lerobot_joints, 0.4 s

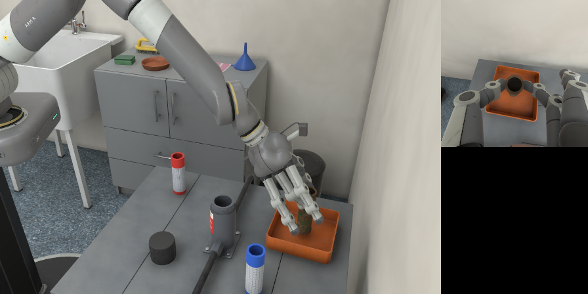R joints 4 45 -14 90 61 10 31, 830 -187 127, 65 -16 -75, -23 -97 0, 30, tips 0 -28 175, 30 98 176, 0 26 178, -30 98 176. Torso joints 761. Camera 632 -916 696, 0 85 -52, 100 0 0
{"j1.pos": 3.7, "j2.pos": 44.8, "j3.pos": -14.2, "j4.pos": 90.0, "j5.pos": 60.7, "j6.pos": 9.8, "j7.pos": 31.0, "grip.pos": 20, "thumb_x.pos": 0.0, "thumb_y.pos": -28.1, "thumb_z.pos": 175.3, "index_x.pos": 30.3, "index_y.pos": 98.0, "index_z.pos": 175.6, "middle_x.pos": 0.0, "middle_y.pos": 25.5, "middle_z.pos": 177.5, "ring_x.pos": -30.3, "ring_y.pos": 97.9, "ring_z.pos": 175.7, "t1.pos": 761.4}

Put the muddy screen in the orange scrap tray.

{"j1.pos": 6.0, "j2.pos": 45.6, "j3.pos": -10.9, "j4.pos": 89.9, "j5.pos": 62.1, "j6.pos": 7.7, "j7.pos": 29.3, "grip.pos": 10, "thumb_x.pos": 0.0, "thumb_y.pos": -14.1, "thumb_z.pos": 171.3, "index_x.pos": 30.3, "index_y.pos": 97.9, "index_z.pos": 175.7, "middle_x.pos": 0.0, "middle_y.pos": 2.6, "middle_z.pos": 169.5, "ring_x.pos": -30.3, "ring_y.pos": 98.9, "ring_z.pos": 174.7, "t1.pos": 761.5}
